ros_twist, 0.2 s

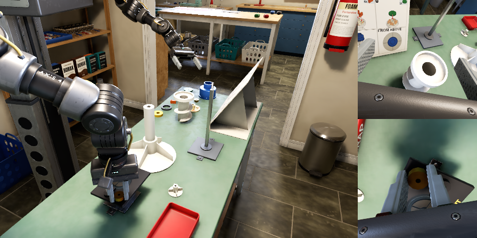R 435 -457 840, 0 0 -100, -93 -38 0, 26. L 550 246 985, 53 -74 -41, -76 -63 17, 110. Base. Camera 649 -891 1356, -11 86 -51, 99 14 2

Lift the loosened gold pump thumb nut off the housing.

right_twist: {linear: {x: -0.003, y: 0.003, z: -0.016}, angular: {x: -0.01, y: 0.01, z: 0.01}}
right_gripper: {position: 0.016}
left_twist: {linear: {x: 0.000, y: 0.000, z: 0.000}, angular: {x: 0.00, y: 0.00, z: 0.00}}
left_gripper: {position: 0.110}
cmd_vel: {linear: {x: 0.000, y: 0.000}, angular: {z: 0.00}}
